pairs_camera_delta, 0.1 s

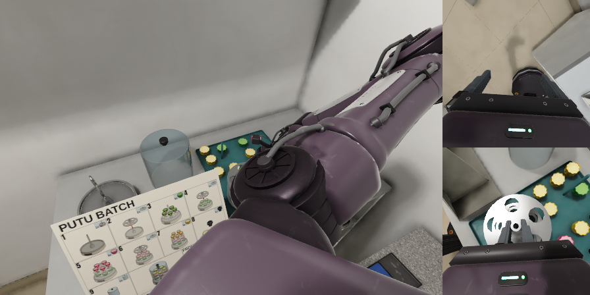R 103 98 783, -53 58 62, 6 -71 71, 19. L -549 540 381, 0 71 70, 40 -64 65, 110. Base. Head -66 45. Camera 750, 0 -71 -71

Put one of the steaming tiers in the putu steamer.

R: position x=-17 y=-29 z=-26 rotation rx=+0.0 ry=-0.1 rz=+0.0 grip=-6 | L: position x=+0 y=+1 z=+0 rotation rx=+0.1 ry=+0.0 rz=+0.0 | base forward=+0 left=+0 turn_left=+0.0
